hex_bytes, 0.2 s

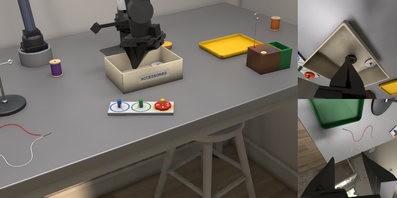R -505 371 715, 54 83 -15, 70 -35 62, 75. L -60 446 1028, 12 99 -4, 45 -2 89, 0. Camera 486, -2 47 88, 100 4 0

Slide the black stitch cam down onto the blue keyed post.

80080080080080080000079783B80A798752684FFF
